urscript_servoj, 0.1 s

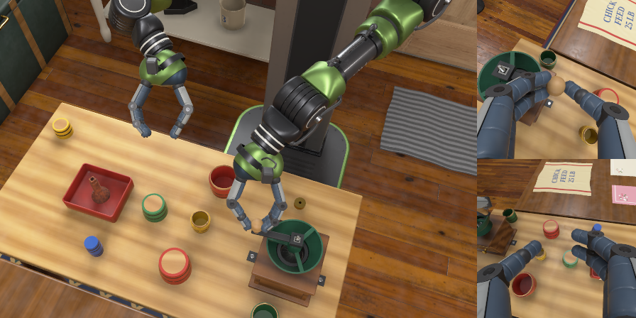R joints 21 -15 105 64 -83 28, 503 -205 265, 79 21 -57, 26 -97 0, 38, tips 0 -28 145, 12 27 146, -12 27 147. L joints -27 2 84 5 -27 118, 601 26 207, 67 22 -71, 35 -94 3, 15, tips 0 17 145, 12 -15 146, -12 -15 146. Torso joints 840. Base. Camera 927 78 990, -49 -14 -86, -32 95 3
servoj([0.3641, -0.2625, 1.8383, 1.1110, -1.4427, 0.4895]) # right
rq_move(179) # right
set_thumb([0.000, -0.028, 0.145]) # right
set_index([0.012, 0.027, 0.146]) # right
set_middle([-0.012, 0.027, 0.147]) # right
servoj([-0.4785, 0.0328, 1.4594, 0.0911, -0.4695, 2.0621]) # left
rq_move(225) # left
set_thumb([0.000, 0.017, 0.145]) # left
set_index([0.012, -0.015, 0.146]) # left
set_middle([-0.012, -0.015, 0.146]) # left
set_torso([0.840])
set_base([0.000, 0.000, 0.0000])

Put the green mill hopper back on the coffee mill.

set_index([0.012, 0.028, 0.146]) # right
set_middle([-0.012, 0.027, 0.146]) # right
servoj([-0.4778, 0.0332, 1.4584, 0.0927, -0.4691, 2.0610]) # left
rq_move(255) # left
set_thumb([0.000, 0.001, 0.139]) # left
set_index([0.012, -0.004, 0.141]) # left
set_middle([-0.012, -0.004, 0.141]) # left
set_base([0.000, 0.000, 0.0002])
